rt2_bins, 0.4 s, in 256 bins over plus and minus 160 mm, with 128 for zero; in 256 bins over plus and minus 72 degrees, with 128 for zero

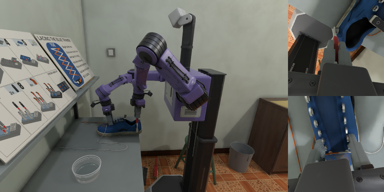R 497 -35 84, -18 -2 -98, -10 99 0, 47. L 321 14 151, 6 -8 -99, 41 -91 10, 9. Base. Camera 321 885 567, -4 -95 -31, -100 4 2

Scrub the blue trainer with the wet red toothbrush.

0 128 128 128 128 128 128 154 169 133 127 130 117 126 255 128 128 128
